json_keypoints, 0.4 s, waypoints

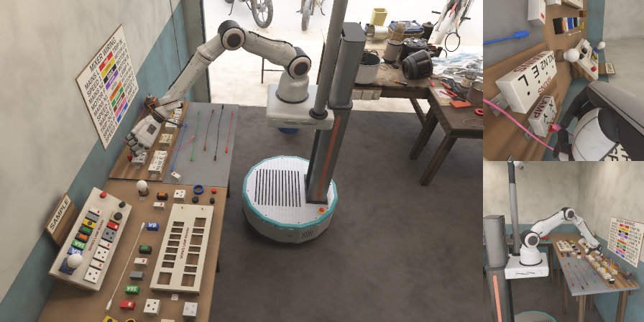R 814 345 69, 75 0 -67, 0 100 0, 0, tips 24 53 155, 26 77 158, 9 64 88, -15 61 80, -31 60 72. Base. Camera 201 1439 1132, 6 -70 -71, -100 -8 0
{"arm": {"points": [724.5, 345.7, 148.7, 814.1, 335.3, 68.8, 814.0, 355.3, 68.7], "thumb": [24.2, 53.2, 155.1], "index": [26.0, 77.1, 157.5], "middle": [9.2, 63.8, 88.4], "ring": [-14.6, 61.2, 79.6], "little": [-31.4, 59.5, 72.2]}, "base": [0.0, 0.0, 0.000]}

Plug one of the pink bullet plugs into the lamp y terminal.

{"arm": {"points": [730.5, 348.7, 142.6, 820.0, 338.2, 62.7, 820.0, 358.6, 62.7], "thumb": [26.1, 61.0, 151.2], "index": [27.5, 69.3, 153.7], "middle": [9.2, 63.9, 89.3], "ring": [-14.9, 61.6, 79.1], "little": [-30.7, 59.4, 72.3]}}
